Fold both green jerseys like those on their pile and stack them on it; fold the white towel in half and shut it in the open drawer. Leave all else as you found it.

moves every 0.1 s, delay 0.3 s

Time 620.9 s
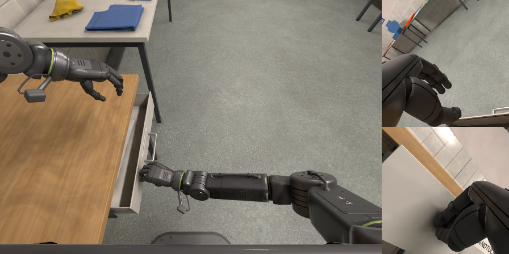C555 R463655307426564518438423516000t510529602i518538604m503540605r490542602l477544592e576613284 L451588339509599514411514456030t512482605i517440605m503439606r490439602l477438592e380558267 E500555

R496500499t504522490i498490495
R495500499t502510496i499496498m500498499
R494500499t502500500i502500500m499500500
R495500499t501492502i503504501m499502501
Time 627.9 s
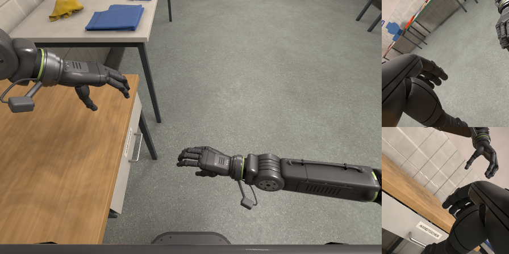C555 R504621303434573516429432517058t512504604i518575605m503575605r489576603l477575592e618584274 L456581328509599514411514456068t512501605i518421605m503421605r489420602l477421590e378555263 E500555

R504490498l500503499
hold
hold
hold
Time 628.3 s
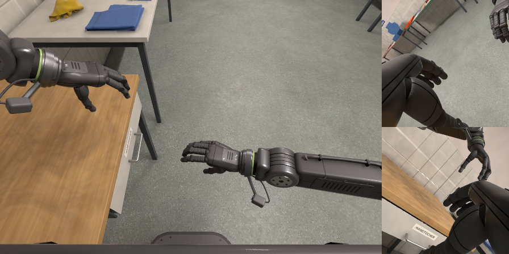C555 R507616303435574516428433518069t512499604i518580605m503580605r489580603l477581589e621581272 L456580327509599514411514456070t512502605i518420605m503420605r489419602l477420590e378555263 E500555

hold
hold
hold
hold
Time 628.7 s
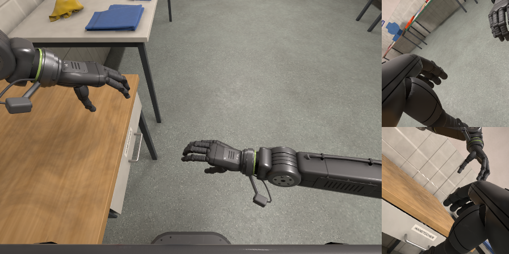C555 R507615303435574516428433518070t512498604i518580605m503581605r489581603l477582589e621579272 L456580327509599514411514456070t512502605i518420605m503420605r489419602l477420590e378555263 E500555

hold
hold
hold
hold
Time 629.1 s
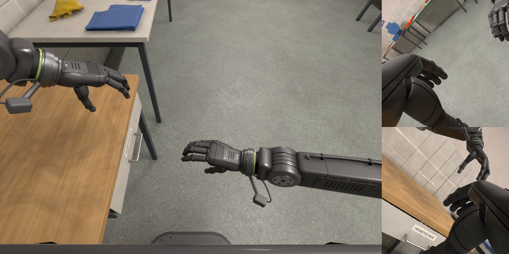C555 R507615303435574516428433518070t512498604i518580605m503581605r489581603l477582589e621579272 L456580327509599514411514456070t512502605i518420605m503420605r489419602l477420590e378555263 E500555

hold
